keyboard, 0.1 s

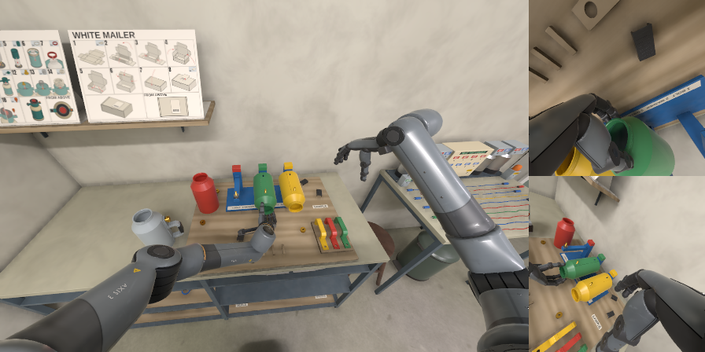R 295 386 480, -1 100 0, -49 0 87, 88, tips 17 -6 124, 28 99 125, 6 99 125, -17 99 122. L 1 684 533, -4 -4 100, -27 -96 -5, 62, tips 17 -7 124, 27 -84 125, 6 -89 125, -16 -81 122. Base. Head -5 41. Camera 794, 0 66 75, 100 0 0

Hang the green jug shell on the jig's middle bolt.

L> z2 thumb 0 1 -1 index 0 -1 0 ring 0 -1 0
